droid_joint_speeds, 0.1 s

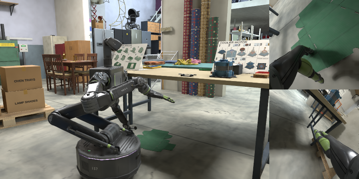R joints 47 70 -38 126 74 -61 16, 439 -222 617, 14 11 -98, 81 57 18, 30, tips 56 104 74, 26 143 97, 4 153 102, -18 145 97, -40 123 85. L joints -26 18 17 43 -2 -13 74, 33 498 29, -3 -20 -98, -21 -95 21, 96, tips 15 12 123, 21 -104 125, 4 -105 125, -13 -107 122, -28 -105 102. Torso joints 19. Base. Camera 651 -1463 968, -27 94 -18, 96 28 -1

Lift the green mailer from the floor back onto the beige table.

[0.00, 0.00, 0.00, 0.00, 0.00, 0.00, 0.00, 0.69, 0.000, 0.000, 0.000, 0.000, 0.000, 0.000, 0.000, 0.000, 0.000, 0.000, 0.000, 0.000, 0.000, 0.000, 0.000, -0.07, -0.14, 0.14, 0.16, -0.18, -0.07, 0.01, 0.00, 0.000, 0.000, 0.000, 0.000, 0.000, 0.000, -0.003, -0.011, -0.007, 0.000, 0.000, 0.000, 0.000, 0.000, 0.000, 0.000, 0.000, 0.000, 0.00]
